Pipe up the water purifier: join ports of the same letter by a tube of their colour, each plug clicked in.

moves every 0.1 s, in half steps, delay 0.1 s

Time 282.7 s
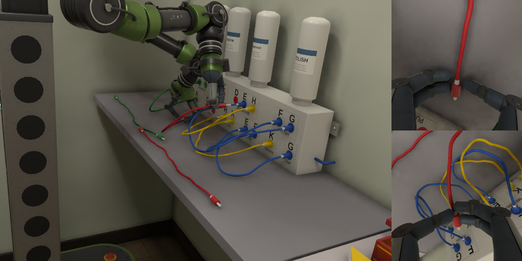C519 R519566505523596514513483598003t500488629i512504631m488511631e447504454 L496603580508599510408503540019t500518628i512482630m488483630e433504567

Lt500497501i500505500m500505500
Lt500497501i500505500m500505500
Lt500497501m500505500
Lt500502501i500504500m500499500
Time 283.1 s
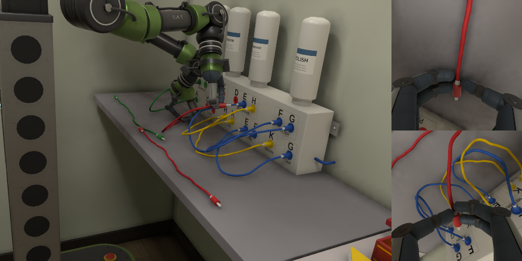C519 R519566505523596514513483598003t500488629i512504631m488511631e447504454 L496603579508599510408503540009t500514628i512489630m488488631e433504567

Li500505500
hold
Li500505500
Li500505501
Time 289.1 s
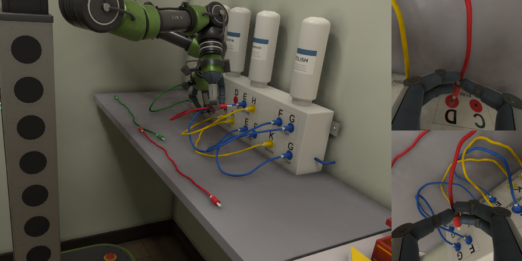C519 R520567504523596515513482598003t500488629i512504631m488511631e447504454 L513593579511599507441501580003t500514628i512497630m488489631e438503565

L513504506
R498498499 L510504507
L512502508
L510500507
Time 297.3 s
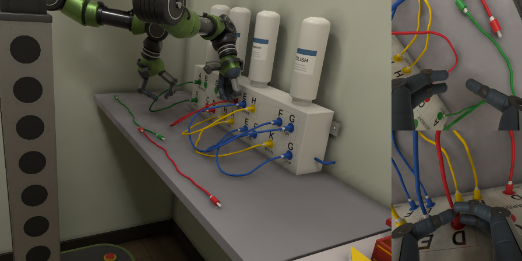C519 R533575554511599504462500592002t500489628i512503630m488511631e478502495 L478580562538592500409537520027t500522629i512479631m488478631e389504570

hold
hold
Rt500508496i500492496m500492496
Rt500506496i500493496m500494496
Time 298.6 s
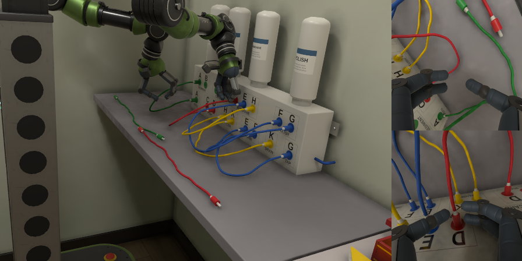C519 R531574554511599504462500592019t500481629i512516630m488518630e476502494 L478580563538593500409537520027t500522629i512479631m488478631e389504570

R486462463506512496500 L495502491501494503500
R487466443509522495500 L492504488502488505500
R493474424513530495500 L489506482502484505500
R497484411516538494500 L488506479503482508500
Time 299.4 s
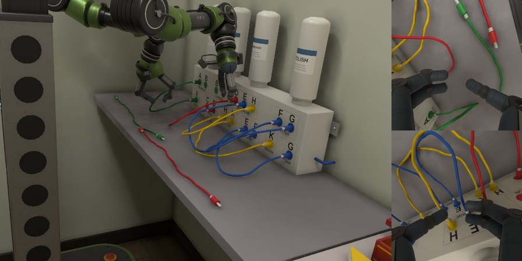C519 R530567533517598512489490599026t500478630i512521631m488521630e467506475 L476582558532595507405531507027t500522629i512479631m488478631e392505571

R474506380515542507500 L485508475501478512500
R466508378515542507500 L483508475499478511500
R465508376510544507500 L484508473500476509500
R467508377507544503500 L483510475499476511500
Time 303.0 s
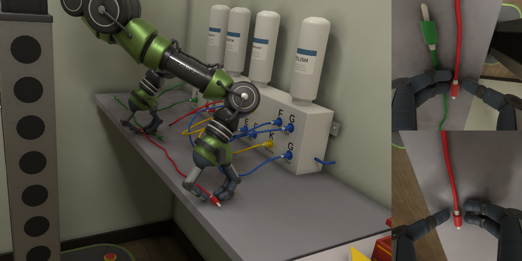C519 R517603442508599490590497544020t500481629i512518631m488518631e454506470 L464603539498599512411503454016t500517628i512484630m488483631e410507567

Rt500504501 Lt500497501i500505500m500505500
Ri500495500m500495500 Lt500496501i500505500m500505500
Rt500504501i500495500m500495500 Lt500496501i500505500m500505500
Rt500504501i500495500m500495500 Lt500501501i500505500m500501500
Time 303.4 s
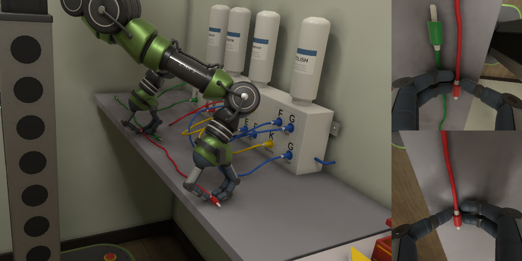C519 R517603442508599490590497544012t500485629i512514631m488514631e454506470 L464603539498599512411503454009t500514629i512487631m488487631e410507567

Rt500504501i500495500m500497500 Li500505500
Rt500498501i500495500m500500499 Li500505500m500500499
Ri500494500 Li500505500
Rt500498500 Li500505500
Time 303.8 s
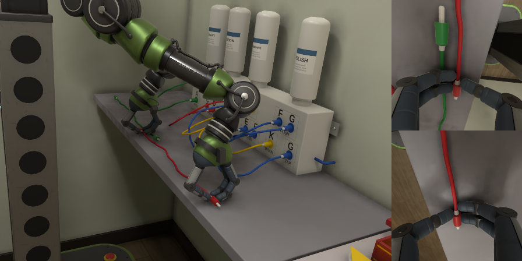C519 R517603442508599490590497544007t500487629i512510631m488513632e454506470 L465603539498599512412504454008t500514629i512491631m488487631e410507567

Ri500494500 Li500506500
Ri500494500 L496506500
Li500506500
Rt500504498i500497498m500496498 Lt500498499i500502498m500502499
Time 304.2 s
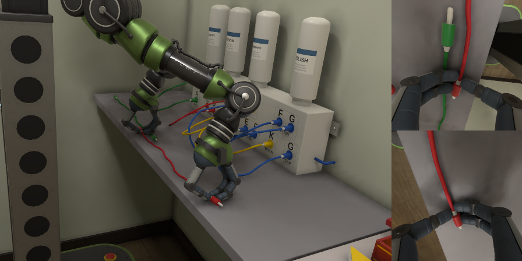C519 R518603442508599490590497544006t500485629i512504631m488513631e455506470 L465603539498599512412504454006t500514629i512495631m488487631e410507567

Rt500510495i500494495m500492496 Lt500493496i500505496m500506497
Rt500514491i500491493m500489494 Lt500488493i500509494m500510495
Rt500512493m500490495 Lt500488493i500510494m500510495
hold
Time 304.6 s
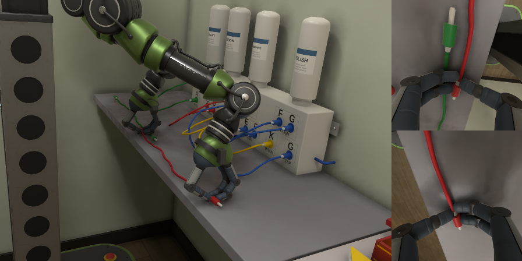C519 R518604442508599490590497544003t500488627i512503630m488511630e455506470 L465603539498599512412504453003t500512628i512495630m488489630e410507567

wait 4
L494502499
hold
hold
R497496501 L496498500m500510495
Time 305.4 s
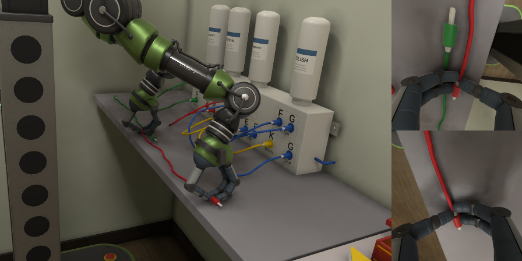C519 R518604442509599490590497544003t500488627i512503630m488511630e455506470 L465603539498599512412504453003t500512627i512495630m488489630e410507567

R497480501 L496482500
R497462503t500510495i500493496m500492496 L496466498
R497456503t500507497i500494497m500494497 L499458497t500491495i500509496m500509496
R497462503 L498462499t500495497i500506497m500506497
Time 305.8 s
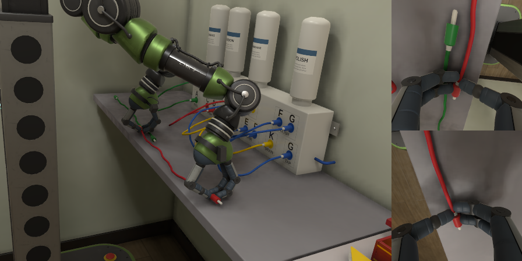C519 R518601442508599490590497544003t500488627i512503630m488511630e453506471 L465601539498599512412504453002t500512627i512496630m488489630e409507568

R497476501t500508496m500493496 L498476499t500496498i500504498m500504498
Rt500505498i500496498m500496498
Li500504498
Lm500505498
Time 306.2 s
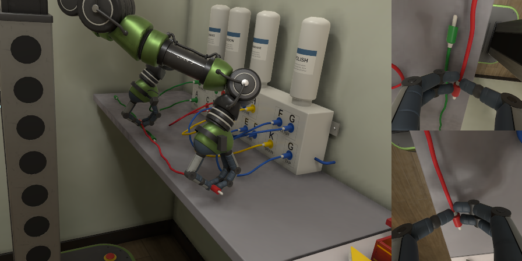C519 R517596442509599490589497544003t500487628i512503630m488511630e451506471 L464596539498599512412504454003t500513628i512496630m488489630e407507568

hold
hold
R502464519501492498500 L505472518503512493500
R508430539501484494500 L510446535508524484500
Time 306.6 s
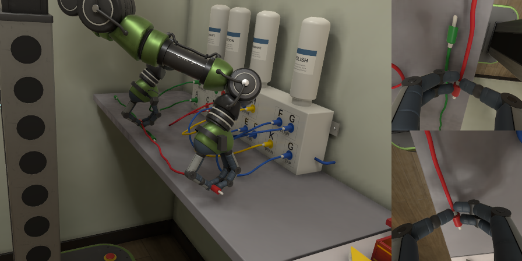C519 R517596442509599490589497545004t500487628i512503631m488511631e451506471 L465596539498599512411504454003t500513628i512496630m488489631e407507568

R511404553502478490500 L513426548509532476500
R509400557505476489500t500506497i500495497m500495497 L513422552511534472500t500494497i500505497m500505497
R509406557505476489500t500507496i500494496m500494497 L513422552510534469500t500493497i500506497m500506497
R508418559507476490500t500509495i500493495m500493496 L517424550509534471500t500492496i500507496m500507496
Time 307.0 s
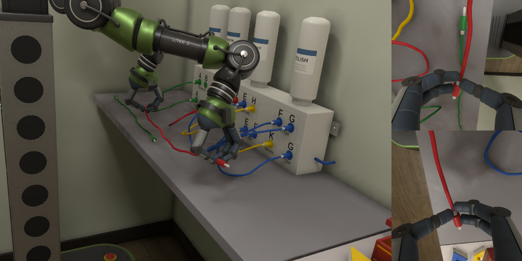C519 R519581451514599493583492555004t500487628i512503631m488511631e443505470 L467585547513598516406518470003t500513628i512496630m488489631e399506571

R509436561507476490500t500510494i500492495m500492496 L520430551506536472500t500491494i500508495m500508495
R510450564507476490500t500511493i500491494m500491495 L525436551505538476500t500489494i500509495m500509495
R508466568504474491500t500512492m500490494 L528450555503540479500t500488493i500510494m500510495
R508478574504472491500t500508495i500493495m500492496 L529462555502542486500
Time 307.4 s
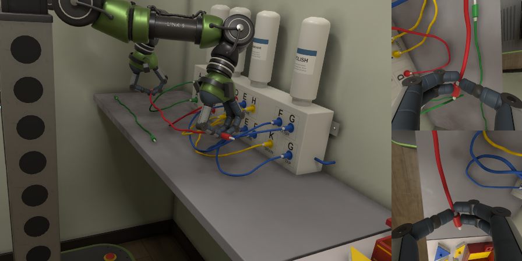C519 R521571461521598499574485565003t500488628i512503630m488511630e438503467 L471573555531594514406533491002t500512628i512496630m488489630e389504574

R505488579503470493500t500504498i500496498m500495498 L533476557502542492500
R505492584505470494500 L537486559502544496500m500510494
R503494585505470494500t500505497i500495497 L540494556502546501500
R503496585507470494500t500507496i500494496m500494496 L543498555504546506500t500490494m500509495
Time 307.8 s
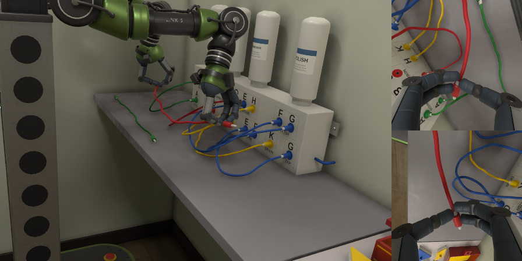C519 R522568475524597504562481577003t500487628i512504631m488511631e437503462 L477569565539592505408538514002t500512628i512496630m488489631e386503571

R500496586507470494500t500505497i500495497m500495497 L544500553506544511500t500491494i500509495
R499496588507470494500t500505498 L543500551507544514500t500492496i500508496m500508496
R495496586505472494500 L544500547508542517500t500493497i500506497m500506497
R494496585505472494500 L546502543509542518500t500495497i500505497m500505497
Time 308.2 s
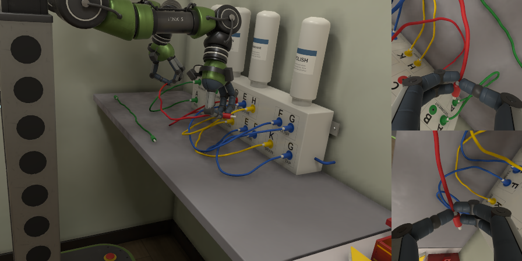C519 R522568489526596511547477585003t500487628i512504631m488511631e440503457 L484569573533594498413531538002t500512628i512496631m488489631e394505567

R492496584506474496500 L547506542513540519500t500495497
R493496583505474498500 L546510539515540520500
R490496584503474497500 L548516535518538519500
R488496583501474498500 L548522533518538519500
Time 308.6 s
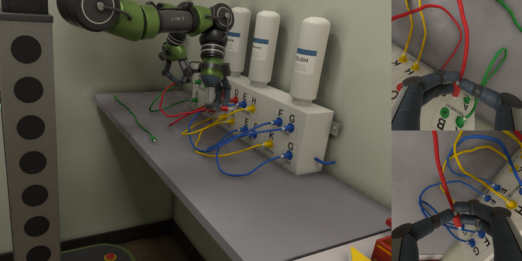C519 R521567503526595518533474591003t500487628i512504631m488511631e445504455 L492571580522598498422519560003t500512628i512496631m488489631e406507567

R488494583501474498500 L549536532517538516500
R487496580501476498500 L548550529516536514500
R489496572501480498500 L541568526513532510500t500494497m500506497
R489496557503484499500 L535578520510526507500t500493496i500506496m500507497
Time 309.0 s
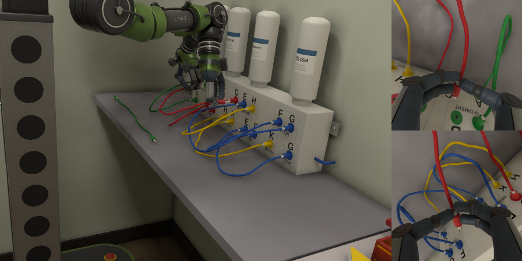C519 R519567517525594521519474594003t500487628i512504631m488511631e451505457 L500577586512599503435506576003t500512628i512496631m488489631e418507567

R491496538503488499500 L524578515507518503500t500491495i500507495m500508496
R494498522 L515570509t500490494i500508494m500509495
L509552504t500489493i500509494
L505534503t500488492i500510493m500511494
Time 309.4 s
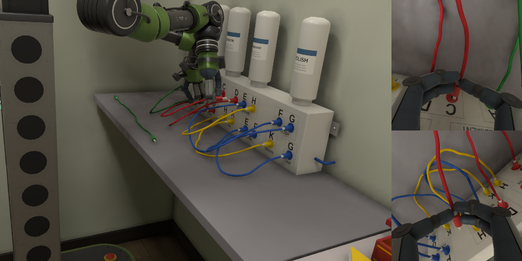C519 R518566524524594524513473595003t500487628i512504631m488511631e455506459 L504590589510599506443501582002t500512628i512496630m488489631e427506567

R497498501 L502518501
Lt500492496i500508496m500508496
Lt500495498i500505497m500505497
hold
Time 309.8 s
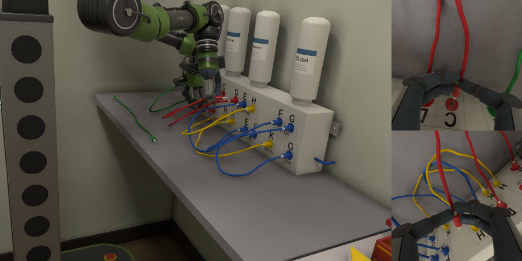C519 R518566524524594524513472595003t500487628i512504631m488511631e455506459 L505593589510599506443501582002t500512628i512497631m488490631e429505568

Li500505497
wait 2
L505498504500502500500
L512496508500504500500
L515496509
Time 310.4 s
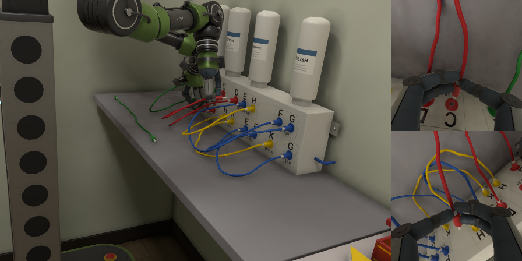C519 R518566524524594524513472595003t500487628i512504631m488511631e455506459 L505593589510599506443501582002t500512629i512496631m488489631e429505568

L516498508500504500500
L515500507
L513502506
L510504507
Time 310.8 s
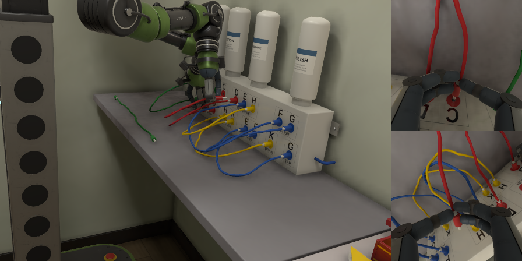C519 R518566524524594524513472595003t500487628i512504631m488511631e455506459 L508593591510599506445501584002t500512629i512496631m488489631e432504568

L510504507
L514500509
L516498508
L522496510
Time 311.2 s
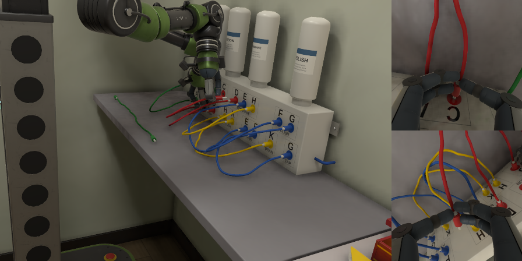C519 R518566524524594524513472595003t500487628i512504631m488511631e455506459 L510594592510599506445501584002t500512629i512496631m488489631e435504568

L527494513t500493496i500506496m500507497
L527494513t500491495i500507495m500508496
L529494513t500490494i500508495m500509495
L524496511500502500500t500489493i500509494m500510494
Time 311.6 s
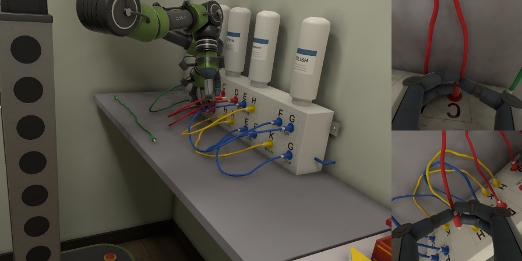C519 R518566524524594524513472595003t500487628i512504631m488511631e455506459 L512594593510599506445501584002t500512628i512497631m488489631e438503569

L522494510501504498500t500488493i500510494m500511494
L522496510
Lt500488493
L514496504501500498500
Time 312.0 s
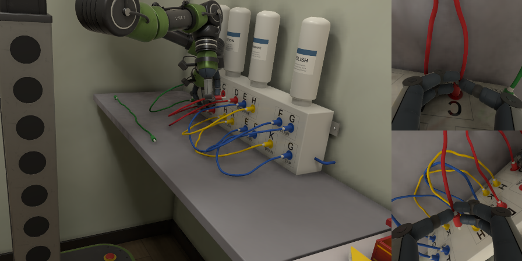C519 R518566524524594524513472595003t500487628i512504631m488511631e455506459 L512594593509599506446500584002t500512628i512497630m488489631e439503569

L504496500501498498500
L499498497
L495498496
L495498496
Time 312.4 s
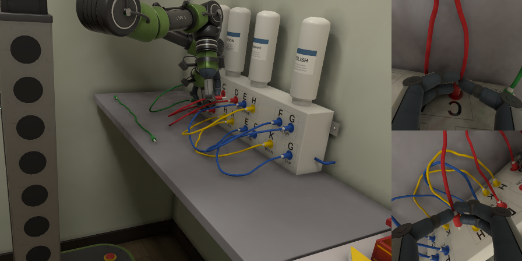C519 R518566524524594524513472595003t500487628i512504631m488511631e455506459 L512594593510599506446500584002t500512628i512497630m488489631e438503569

L495498496
hold
Lt500491495i500508495m500509495
hold
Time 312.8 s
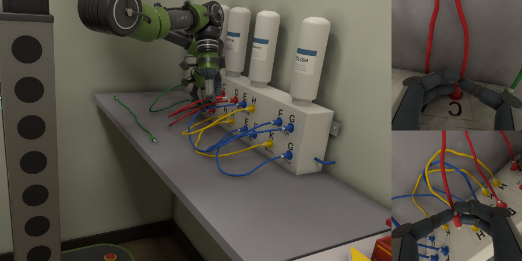C519 R518566524524594524513472595003t500487628i512504631m488511631e455506459 L512594593510599506445500584001t500511628i512497630m488489631e437503569

Lt500490493i500509494m500510494
Lt500490494i500508495m500509495
L496498498t500497497i500499497m500502497
L495494497t500506501i500488500m500494499
L493486497t500510501i500483500m500490499
L489472495t500511502i500484500m500489500
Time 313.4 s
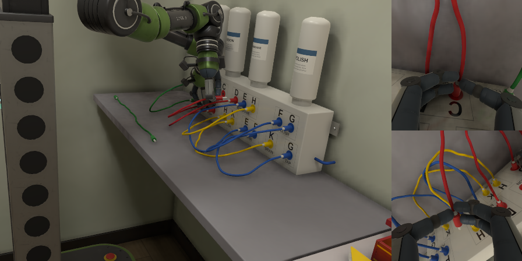C519 R518566524524594524513472595003t500487628i512504631m488511631e455506459 L512594593510599506446500584005t500513628i512493630m488488630e437503569

R497500501500498500500 L486456496t500507502i500490501m500493501
R497500505 L482438496500498500500t500503501
R499498513502496501500 L476416500500494500500i500499500
R497498521502492501500 L464404506500490500500
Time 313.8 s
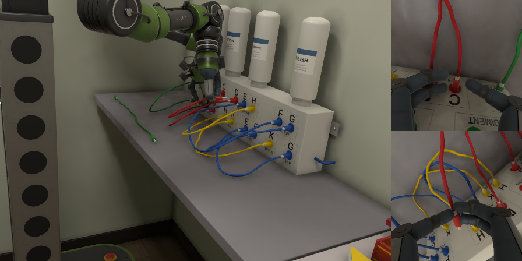C519 R518566524524594524513472595003t500487628i512504631m488511631e455506459 L511589592510599506446500584026t500522630i512479631m488479630e432504568

R495500535502488501500 L452402513498482499500
R495500548502484501500 L437414522496474498500
R496500562501480503500 L427436530493468497500
R495498573500476504500 L419458537491462496500
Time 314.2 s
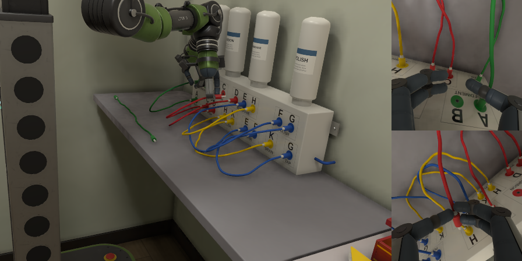C519 R518567529522594526507472596003t500487628i512504631m488511631e457506461 L503572594510599506438501579027t500523630i512479630m488479631e423506568

R493500576497474505500 L415478540488460492500
R494500581496472505500 L413494541489458490500
R493500583494472504500 L412508543490458489500
R493502583490472502500 L412520543493456492500
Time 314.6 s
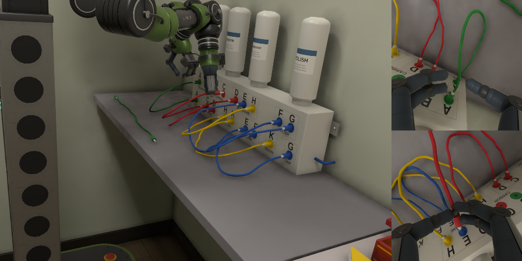C519 R517567542516595528494473596003t500487628i512504631m488511631e463507469 L490567600513599503423509563027t500523630i512479630m488479631e412507567

R492504584486472502500 L412532543498456499500
R494510583482474501500 L414542539502456505500
R494516579478476499500 L419550537502460510500
R496522571475478497500 L429550533502464510500
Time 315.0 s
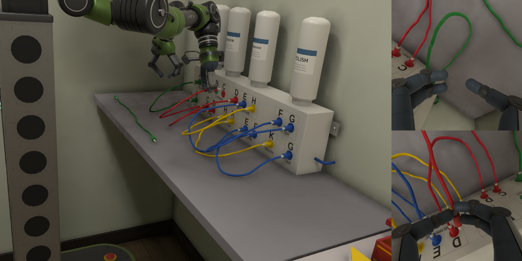C519 R516568556510597523479480596003t500487628i512504631m488511631e469506482 L476571607515599504410512541027t500523630i512479630m488479631e404506564

R497526558473482496500 L444542527501472507500
R500526542478486496500 L459530518502480505500
R502524525484492497500 L474518508501488503500
R501518512490496498500 L488506503
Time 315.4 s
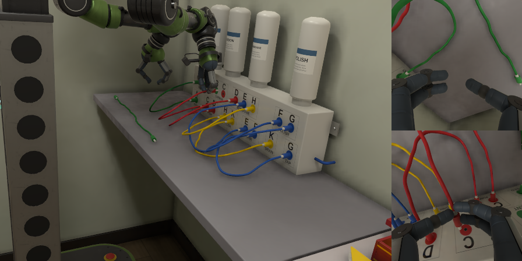C519 R515572566510599509468494595003t500487628i512504631m488511631e473501498 L465579612510599506403508525027t500523630i512479630m488479631e403506562

hold
hold
hold
hold
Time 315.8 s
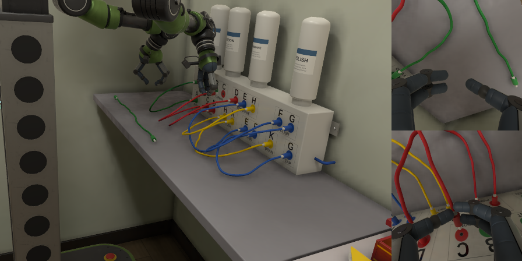C519 R516575568511599505466499594003t500487628i512504631m488511631e475500502 L464580613509599507403507522027t500523630i512479630m488479631e403506562

hold
hold
hold
L500498496
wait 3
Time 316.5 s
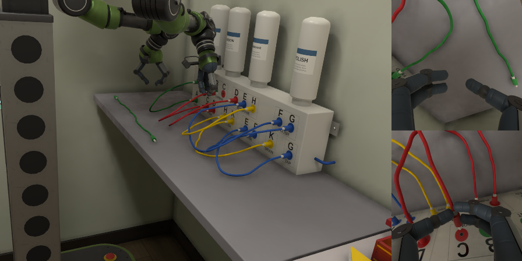C519 R516575568511599505466499594003t500487628i512504631m488511631e475500502 L464580613509599507403507522027t500523630i512479630m488479631e403506562

R506498501
R514498502499502497500
R517498506
R517498506
R515502505
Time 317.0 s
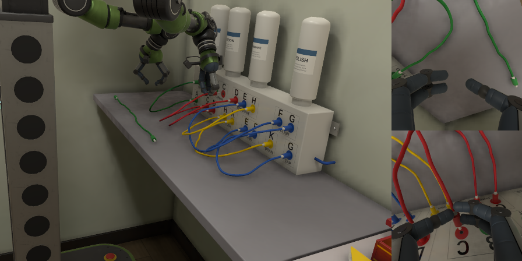C519 R517575569512599505467499594003t500487628i512504631m488511631e475499504 L464580613509599507403507522027t500523630i512479630m488479631e403506562

R514504504
R512504503
R511500505
R515498507
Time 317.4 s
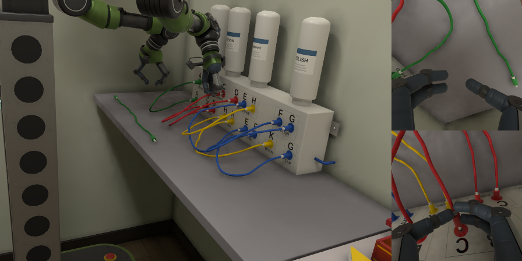C519 R520575570512599505467500594003t500487628i512504631m488511631e477498506 L464580613509599507403507522027t500523630i512479630m488479631e403506562

R516498508
R522496510
R525494512t500507496m500494497
R527494513t500508496i500494496m500493497
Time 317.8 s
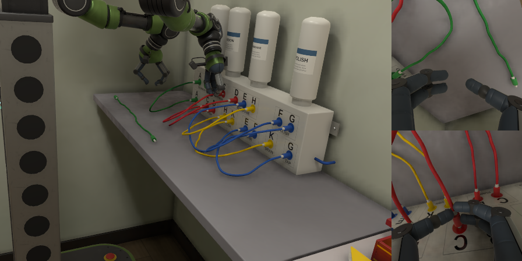C519 R522575571512599504467500594004t500487628i512503631m488511631e478497508 L464580613509599507403507522027t500523630i512479630m488479631e403506562

R527494513t500509495i500493495m500492496
R522494510500494500500t500510494i500492495m500491495
R520494509500488500500t500512493i500491494m500490494
Ri500490494m500489494
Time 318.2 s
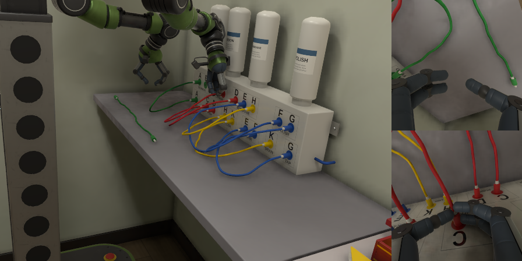C519 R524575572512599504467500594003t500487628i512503630m488511631e480496510 L463580612509599507403507522027t500523630i512479630m488479631e403506562

R516496508
R509496504503502499500t500512493
R498498499503510499500
R495498497503510499500
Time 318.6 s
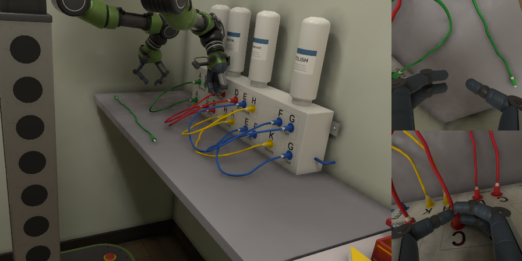C519 R524575572511599504463501593003t500488628i512503630m488511631e479496509 L463580612509599507403507522027t500523630i512479630m488479631e403506562

R491498496
R492498494
hold
R494498495t500508495i500493495m500492495
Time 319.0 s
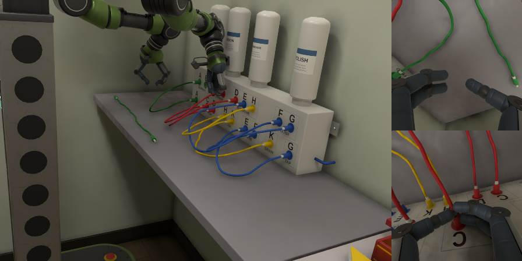C519 R523575572512599505467500594002t500488628i512503630m488511631e479496509 L464580613509599507403507522027t500523630i512479630m488479631e403506562

Rt500509495i500492495m500491495
Rt500510494i500491494m500490494
Rt500512493i500490494m500489494
hold
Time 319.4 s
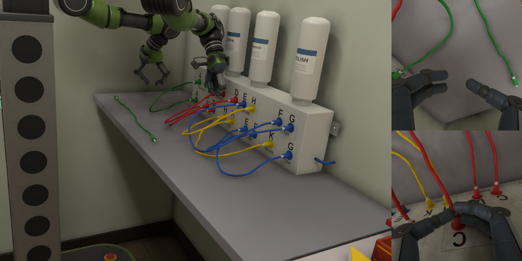C519 R523575572512599505467500594002t500488628i512503630m488511631e479497508 L464580613509599507403507522027t500523630i512479630m488479631e403506562

Rt500507495i500496496m500493495
R495496496t500498499i500507499m500502498
R495494496t500490502i500516500m500509499
R494488495t500489503i500517500m500510500
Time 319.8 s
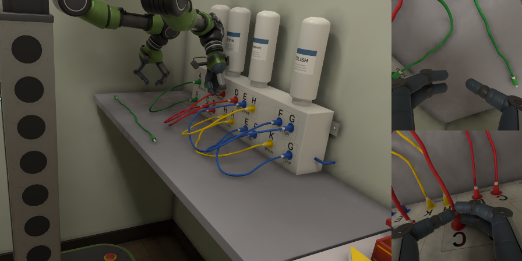C519 R523575571512599504467500594005t500488627i512507630m488512630e479497508 L464580613509599507403507522027t500523630i512479630m488479631e403506562

R492480494504502500500t500490502
R491474491509502500500t500496500i500506500 L498500499500498500500
R484468488513506500500t500499500 L495500502
R478466481520512500500 L490502502502494501500
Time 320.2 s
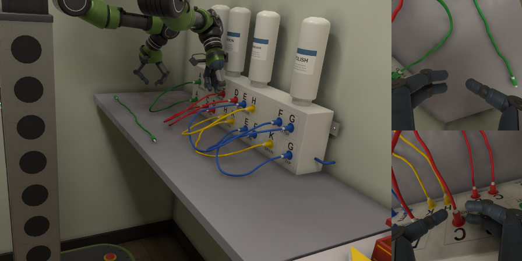C519 R522572571512599507468497595027t500478629i512521631m488521631e477498506 L464580613509599507403507522027t500523630i512479630m488479631e403506562

R470468475525520498500 L482504505502492501500
R466476469529526498500 L475506506502488501500
R461484464529532498500 L472506509502486501500
R458492463529536500500 L469506510502486501500
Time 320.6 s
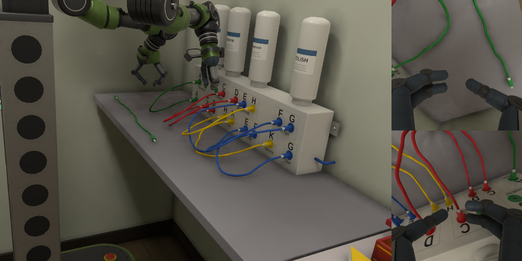C519 R517567567514597520479484596026t500478630i512521631m488521631e473502495 L461581614508599508402507517027t500523630i512479630m488479631e402506561

R456498462525538503500 L468508512502484501500
R456502462523538506500 L465510513502484501500
R454504461521538507500 L465510515502482501500
R452506460518538508500 L462510515502482501500
